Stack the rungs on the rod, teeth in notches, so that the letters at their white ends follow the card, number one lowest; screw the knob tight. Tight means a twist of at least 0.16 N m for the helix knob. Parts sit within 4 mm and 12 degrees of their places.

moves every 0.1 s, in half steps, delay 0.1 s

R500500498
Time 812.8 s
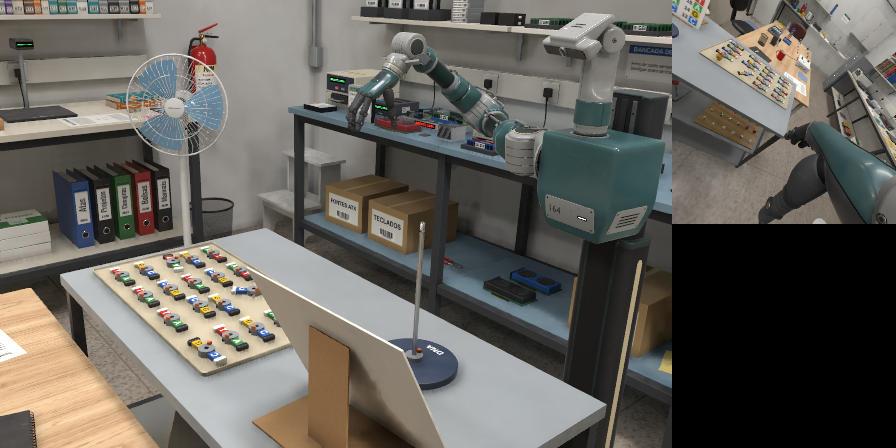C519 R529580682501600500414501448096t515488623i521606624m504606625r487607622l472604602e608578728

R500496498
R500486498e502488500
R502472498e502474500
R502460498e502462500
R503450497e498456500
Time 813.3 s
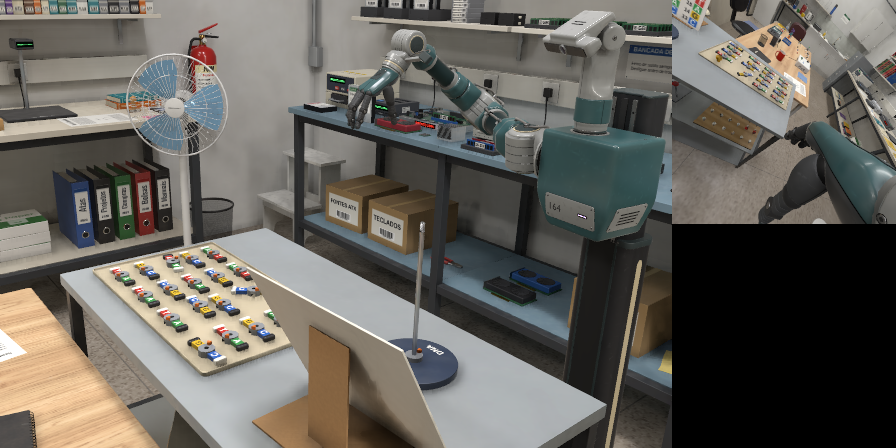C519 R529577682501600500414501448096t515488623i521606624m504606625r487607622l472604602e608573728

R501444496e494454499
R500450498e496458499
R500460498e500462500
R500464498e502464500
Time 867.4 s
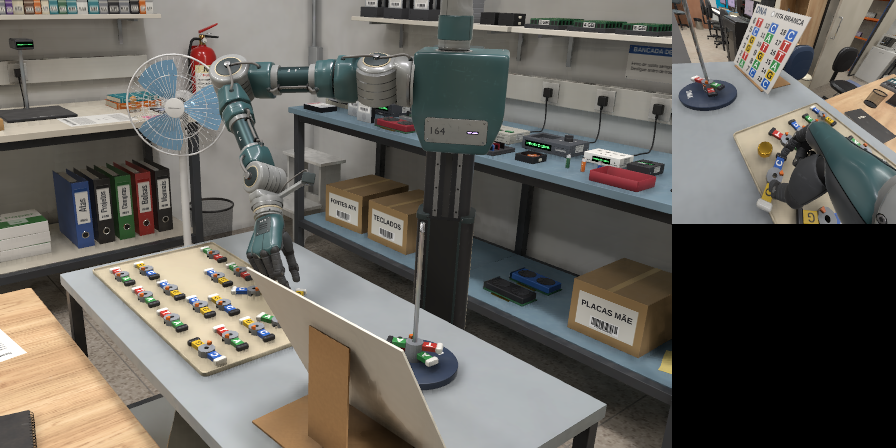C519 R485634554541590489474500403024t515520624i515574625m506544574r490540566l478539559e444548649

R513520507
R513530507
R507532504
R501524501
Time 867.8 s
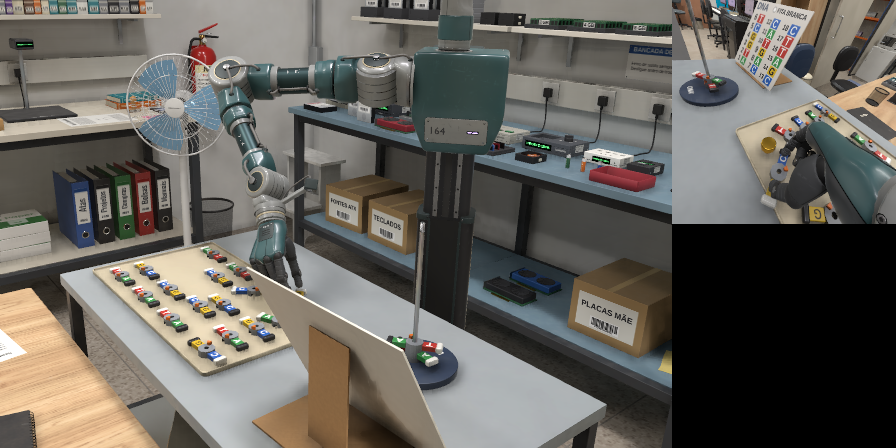C519 R486639555541590489474500403024t515520624i515574625m506544574r490540566l478539559e444550646

R501514501
hold
hold
R496506499t498499501
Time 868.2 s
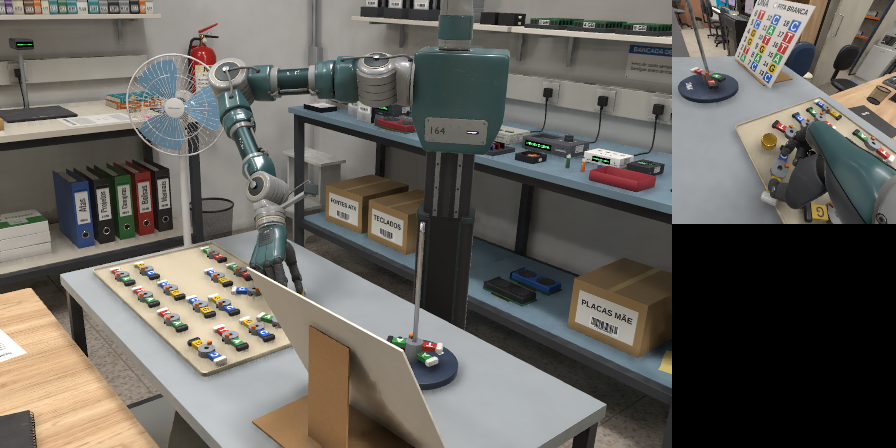C519 R486640555541590489474501403023t516521624i515574625m506544574r490540566l478539559e444550646

R490508498
R484508498t497499501
R482508498
R477508497t493500500
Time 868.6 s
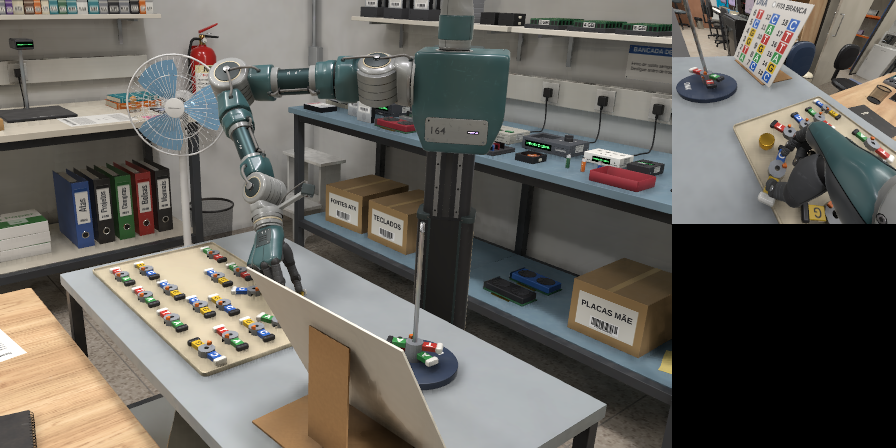C519 R484640555542590490474501403025t521518625i515574625m506544574r490540566l478539559e444550646

R475508497t491501500
R475508500t490502500
R475508500t489502499
R483502497t497501499
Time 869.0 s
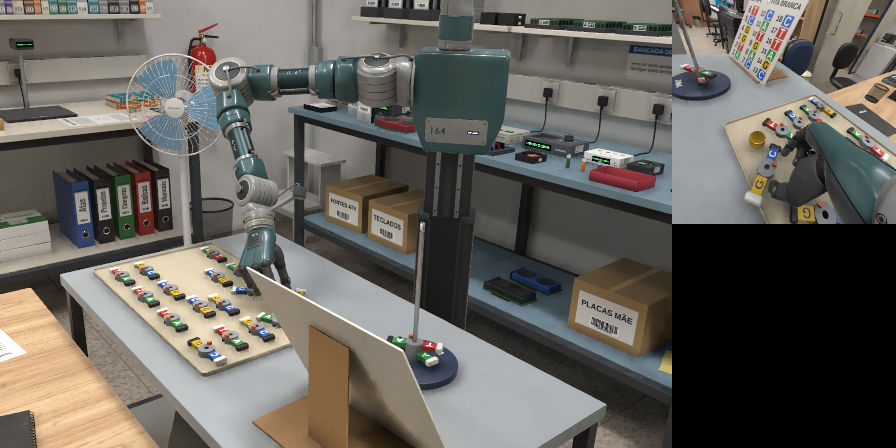C519 R479642554541590490474501403024t512520625i515574625m506544574r490540566l478539559e444550646

R487498498t503500500
hold
R500496503
R507486501
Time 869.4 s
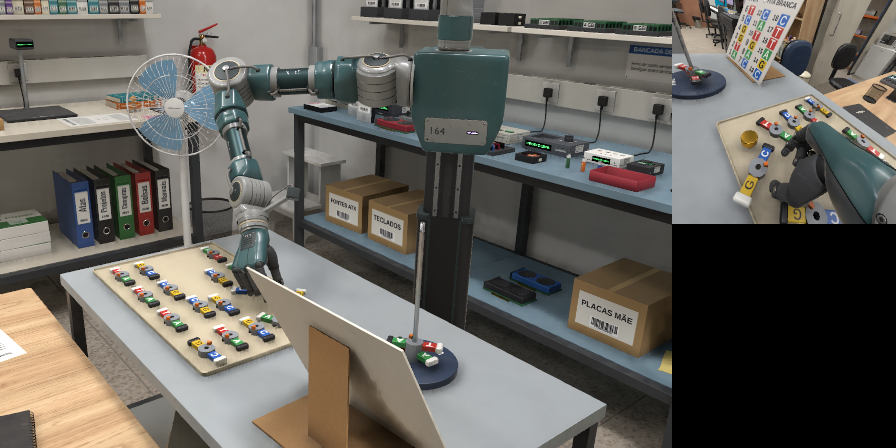C519 R477642554541590489474500403024t514520625i515574625m506544574r490540566l478539559e444550647

R511476503500498500500t501500500
R511478503500490500500
R508488503501480501500
R507496499500474500500
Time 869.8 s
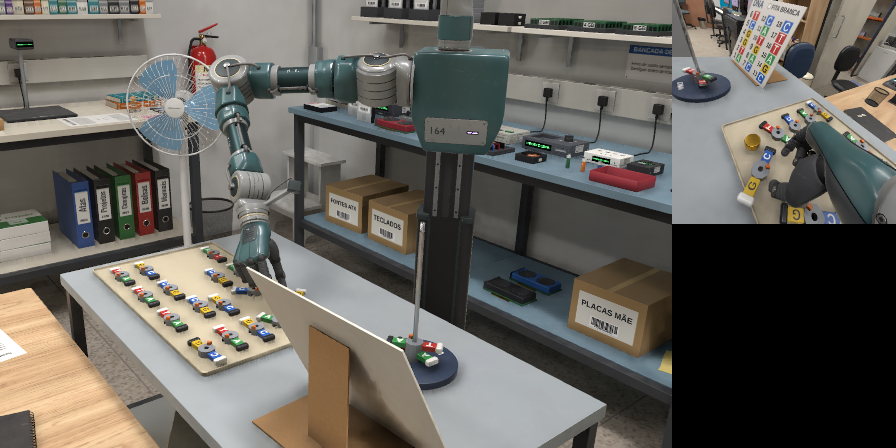C519 R478638554541591492480501402024t515520625i515574625m506544574r490540566l478539559e444549648

R506496497500474500500
R507496499500474500500
R508494500500470500500
R507494499500458500500
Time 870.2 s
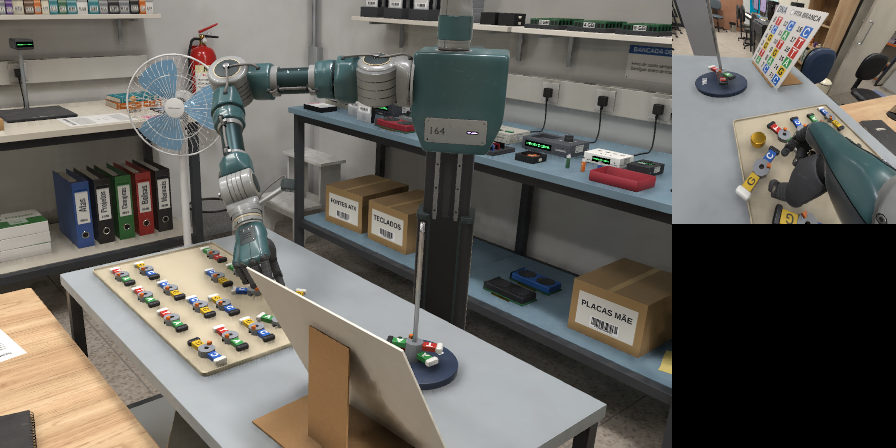C519 R478638554542591500498501400024t515520625i515574625m506544574r490540566l478539559e444549646

R507490496499446501500
R509490494499436499500
R510490496500430500500e498514441
R510490496500432500500
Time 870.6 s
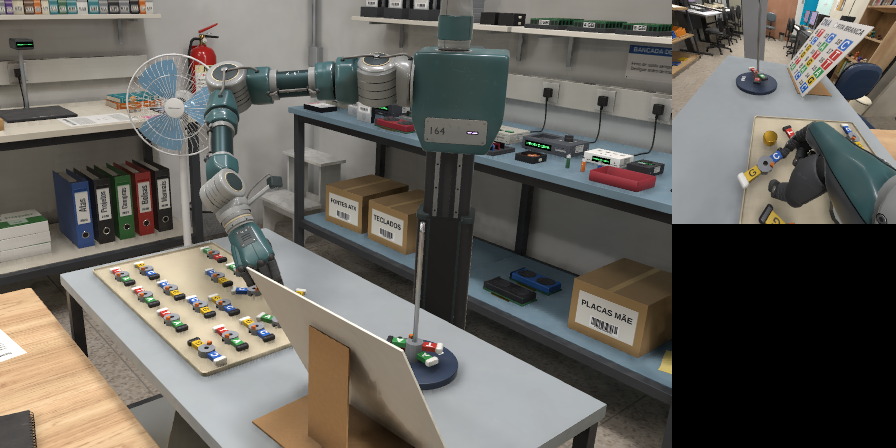C519 R479636554539590517539500408024t515520625i515574625m506544574r490540566l478539559e443552637

R509488497499444501500
R507492501500464500500
hold
hold
